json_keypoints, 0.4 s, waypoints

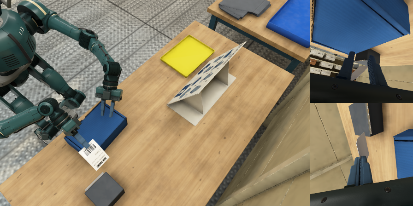R 682 -232 969, 81 -16 -57, -56 10 -82, 0. L 653 -53 922, 20 -68 -70, 96 29 -1, 28. Base. Camera 1069 -423 1873, -22 47 -85, 88 47 3
{"right": {"points": [585.6, -213.8, 1037.6, 688.0, -233.5, 977.3, 676.4, -231.3, 960.5]}, "left": {"points": [628.6, 28.2, 1006.5, 676.3, -46.3, 921.8, 630.0, -60.5, 922.1]}, "base": [0.0, 0.0, 0.000]}

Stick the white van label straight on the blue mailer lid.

{"right": {"points": [493.5, -114.0, 1038.7, 597.7, -129.1, 979.7, 583.4, -126.8, 959.2]}, "left": {"points": [628.6, 28.1, 1006.5, 676.3, -46.3, 921.8, 630.1, -60.5, 922.1]}}
